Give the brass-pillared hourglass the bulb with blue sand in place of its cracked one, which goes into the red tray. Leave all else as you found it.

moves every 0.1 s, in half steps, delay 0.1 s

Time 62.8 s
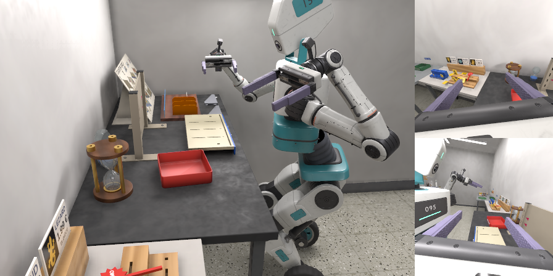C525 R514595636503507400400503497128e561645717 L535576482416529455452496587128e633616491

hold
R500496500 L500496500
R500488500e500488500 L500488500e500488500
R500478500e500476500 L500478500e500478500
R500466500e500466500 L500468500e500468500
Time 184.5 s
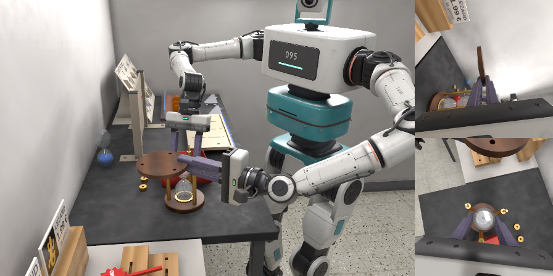C525 R482634480490594467404500529058e475565576 L483606445413500549500400500010e607569412

hold
R500488500500502500495
R500472500
R500448500500500500500
R500428500
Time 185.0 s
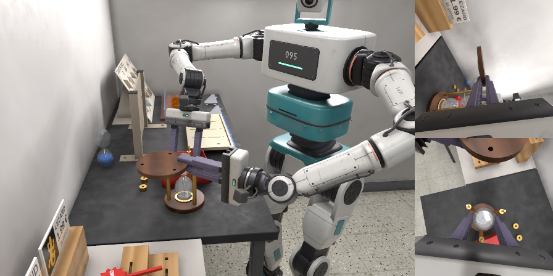C525 R482630480490594468405500530058e475564576 L482606445413500549500400500010e607569412

R500412500
R500402500e502444496
R500398500e504446494
R502396500e506450494
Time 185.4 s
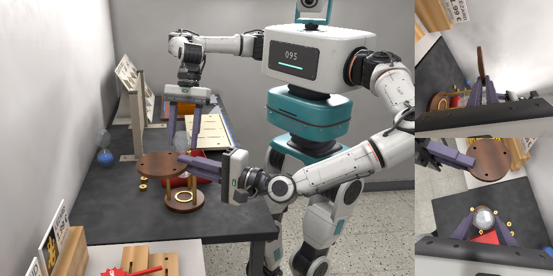C525 R481610480490594467405500530058e475555576 L482606445413500549500400500010e607570412

R500398502
R498406506500504500500
R498436528500512500500
R497468550500522500500
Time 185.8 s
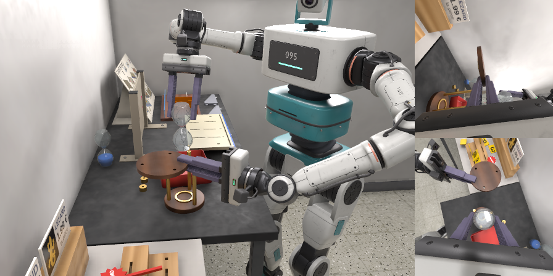C525 R482589482489594468405500532058e476544575 L483606445413500549500400500010e607570412

R496498568500530500500
R494520576500534500500
R493538583502534500500
R493550585502534500500
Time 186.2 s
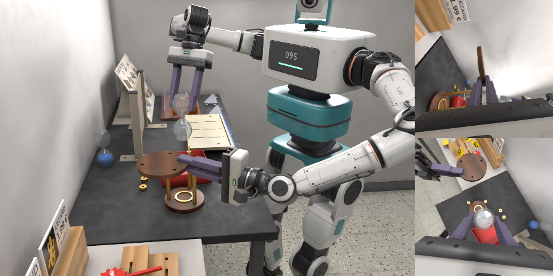C525 R480590497482594470415500553058e476543587 L483606445413500549500400500010e607570412

R495560582502530500500
R494568578502524498500
R494572572500522498500
R494574566500518500500e512530563
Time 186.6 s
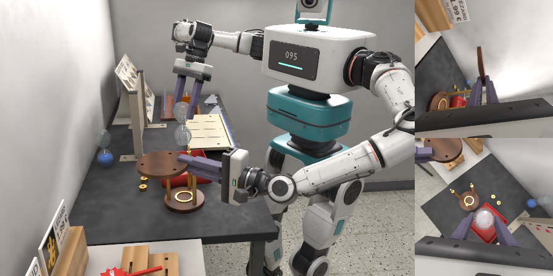C525 R479604515476594475428500570058e476549602 L483606445413500549500400500010e607570412

R497574548502512500500e509526546 Le500502500
R498570530502508500500e506526528
R499554514e503522512 Le504506500
R500532504
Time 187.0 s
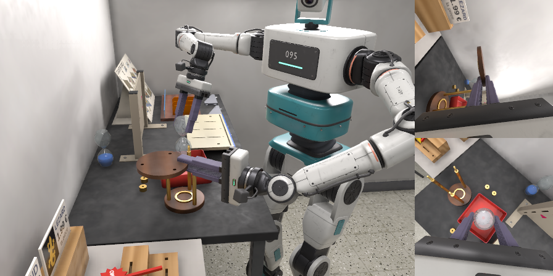C525 R478619524474594478435500576058e478555612 L482606445413500549500400500010e607570412

R500514500
hold
hold
hold
R500512500
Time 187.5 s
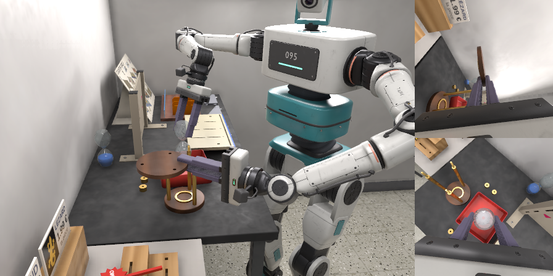C525 R478622524474594478435500576058e478557612 L482606445413500549500400500010e608570412

R500526500
R500542500
R500552500
R500548500
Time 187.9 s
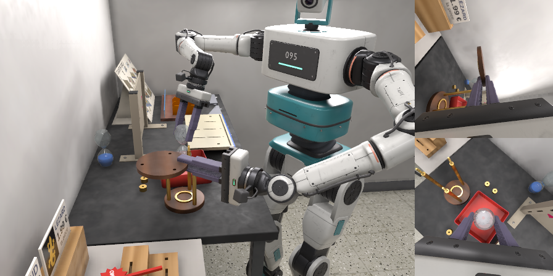C525 R478628524474594478435500576058e478560612 L482606445413500549500400500010e608570412

R500534500
R502522500
R500516500500502500524
R500508500
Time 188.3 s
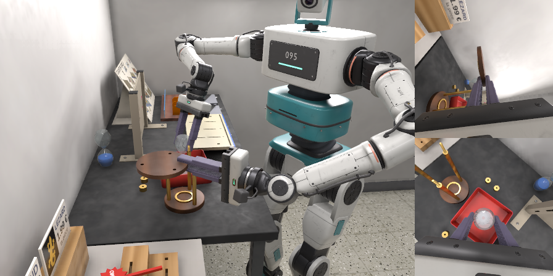C525 R478636524474594478435500576058e478563612 L482606445413500549500400500010e608570412

hold
hold
hold
hold
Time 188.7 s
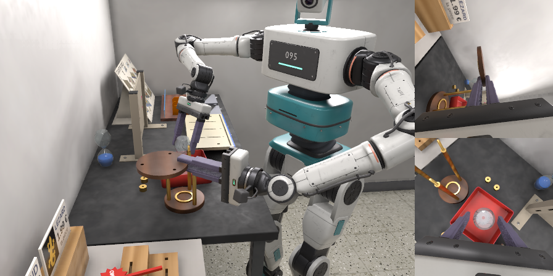C525 R478637524474594478435500576082e478564611 L482606445413500549500400500010e608570412

hold
R500500500
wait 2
R500488500
R500470500
R500444500e500470506 Le498500500
R496424500500500500497e500462504 Le500498500
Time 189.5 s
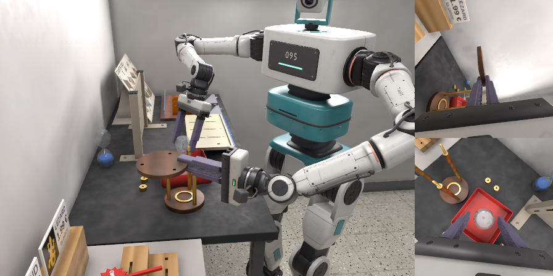C525 R478634524474594478435500576082e478563612 L482606445413500549500400500010e608570412

R482418497500508500500e500464498 Le500498500
R464426496500520500497e497468488
R446448495500528500500
R434470496500534500500
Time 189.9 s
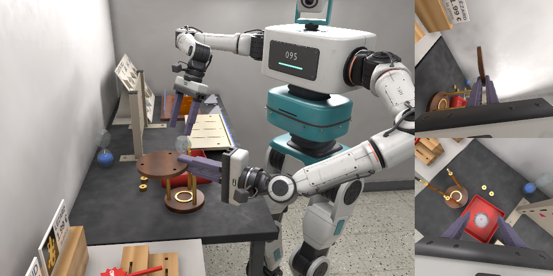C525 R474617524473594480441500580079e478555611 L483606445413500549500400500010e608570412

R430486498500536500500
R426496502500538500500
R426504506500538502500
R426508508500538502500
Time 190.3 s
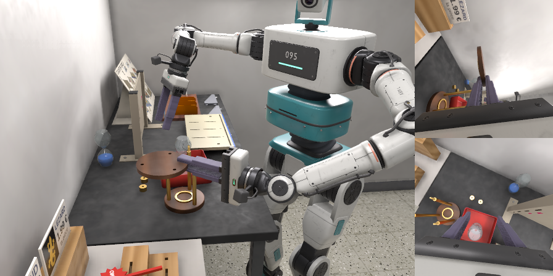C525 R459613523469594488464501593079e477554607 L482606445413500549500400500010e607570412

R426510508500536502500
R424510508500536502500
R426510508500536500500
R428510510500536500500
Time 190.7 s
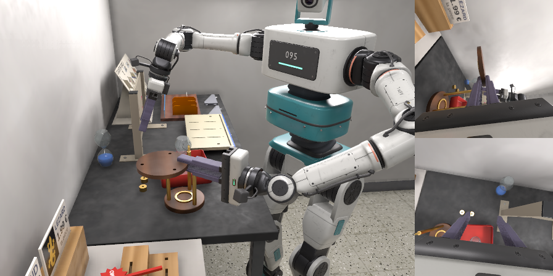C525 R442615525466594497492500600079e475555602 L482606445413500549500400500010e607570412

R429508514500538502500
R429508516500538502500
R431506522500536502500
R433504528500536502500
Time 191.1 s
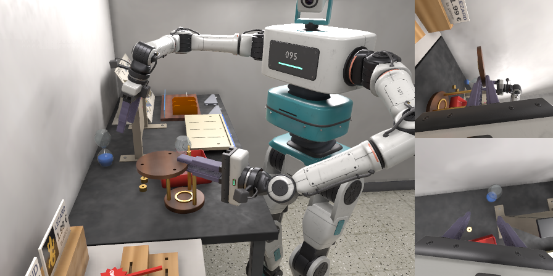C525 R427617528467594507521500598079e474556594 L483606445413500549500400500010e607570412

R434504534500536502500
R438504534500534502500
R444508531500532502500
R453512527500526502500
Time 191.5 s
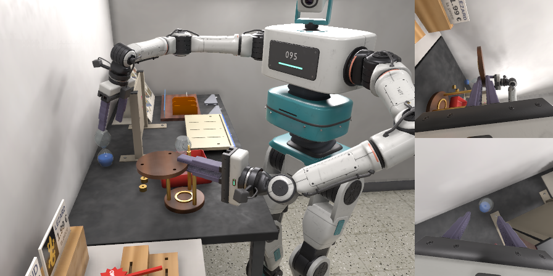C525 R412618535470594516547500588079e474556587 L482606445413500549500400500010e607570412

R473520518500516502500
R490522507
R500514500
hold
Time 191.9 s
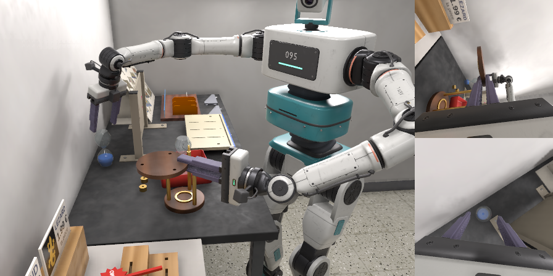C525 R406622539473594520558500581079e474558582 L482606445413500549500400500010e607570412

R500502500
hold
R500500500
hold
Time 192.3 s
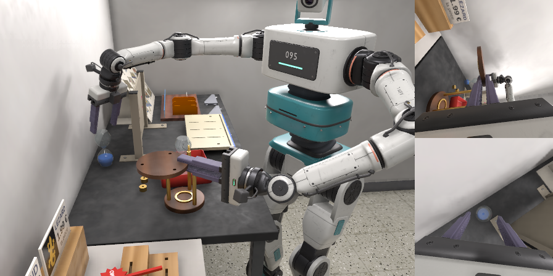C525 R406623539472594520558500582079e474559582 L482606445413500549500400500010e607570412

hold
R496506504500500500494
R490516507
R487532511
R485546511
R488550507
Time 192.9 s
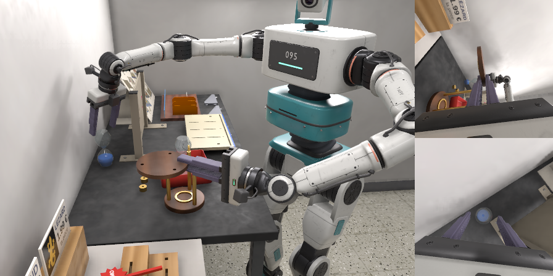C525 R404627540472594520558500582077e474560582 L483606445413500549500400500010e607570412

R496546502
R500534502
R500522500
R500512500
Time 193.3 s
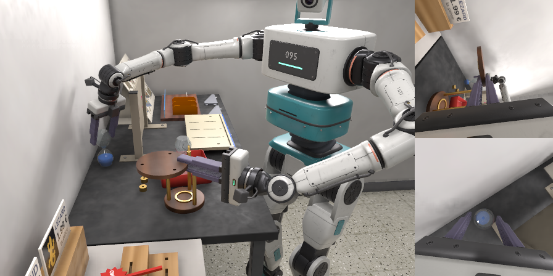C525 R403636541472594520558500582073e475565581 L482606445413500549500400500010e607570412

hold
hold
R500498500500500500482
hold
hold
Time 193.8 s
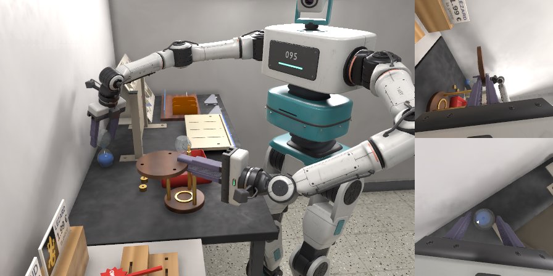C525 R403638541472594520558500582073e475565580 L482606445413500549500400500010e607570412

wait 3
R500500500500500500495
hold
hold
R500488500
R502472500
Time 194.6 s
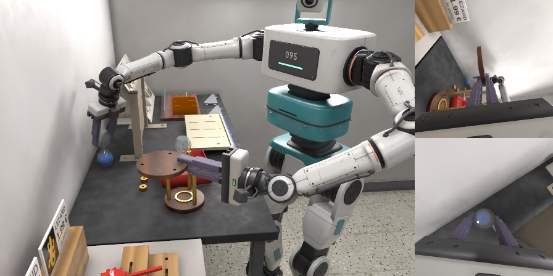C525 R403638541472594520558500582059e475565580 L482606445413500549500400500010e607570412

R504452496500496500500
R509440487500492500500
R523444473500482500500e497466516
R536456458500472500500
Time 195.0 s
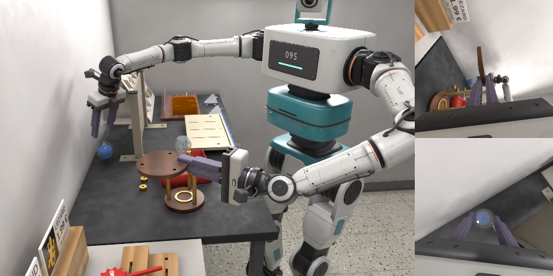C525 R404627539471594518554500584059e474561582 L482606445413500549500400500010e607570412

R539464450500466500500
R541470448500464498500
R543470448500464498500
R543470448500464498500
